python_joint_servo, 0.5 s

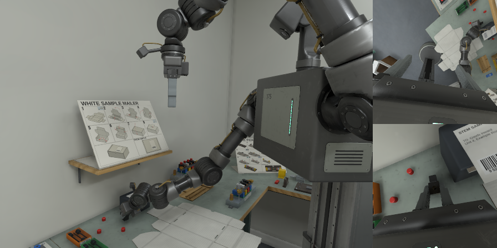R joints 30 4 -24 47 39 -50 -145, 662 -365 34, 45 -50 -74, -75 -66 -1, 24. L joints 154 -6 -135 96 -27 58 -160, 458 9 590, 0 0 -100, 0 -100 0, 110. Torso joints 912. Camera 467 640 605, -8 -99 -12, -100 8 3
right.servo_j([0.532, 0.077, -0.418, 0.812, 0.675, -0.877, -2.526])
right.gripper.move(0.024)
left.servo_j([2.690, -0.107, -2.352, 1.684, -0.474, 1.010, -2.786])
left.gripper.move(0.110)
torso.move(0.912)

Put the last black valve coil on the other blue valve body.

right.servo_j([0.119, 0.257, -0.540, 1.424, 0.833, -0.534, -2.524])
right.gripper.move(0.018)
left.servo_j([2.690, -0.106, -2.353, 1.683, -0.474, 1.012, -2.788])
